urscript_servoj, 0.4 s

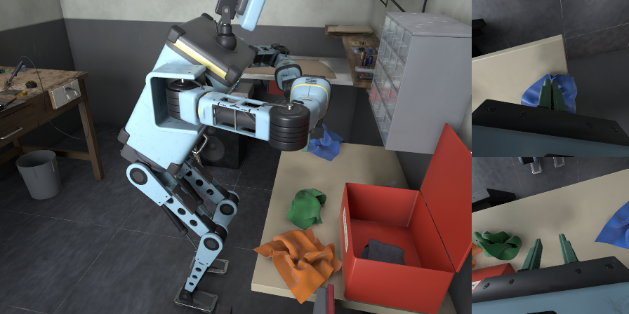R joints 122 27 -88 114 -89 91 -92, 429 -69 132, -1 1 -100, 1 100 1, 34. L joints 110 63 -100 137 58 -71 53, 402 220 33, 26 -13 -96, 45 89 1, 2. Torso joints 338. Base. Camera 430 -1146 672, -19 85 -49, 97 22 0
servoj([2.1253, 0.4711, -1.5403, 1.9913, -1.5491, 1.5908, -1.6126]) # right
rq_move(176) # right
servoj([1.9275, 1.0922, -1.7374, 2.3992, 1.0109, -1.2310, 0.9332]) # left
rq_move(251) # left
set_torso([0.338])
set_base([0.000, 0.000, 0.0000])

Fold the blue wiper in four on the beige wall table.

servoj([2.1264, 0.4707, -1.5398, 1.9915, -1.5485, 1.5918, -1.6120]) # right
servoj([1.9363, 1.1131, -1.7543, 2.4338, 1.0290, -1.2395, 0.9164]) # left
rq_move(253) # left
set_base([0.000, 0.000, -0.0004])
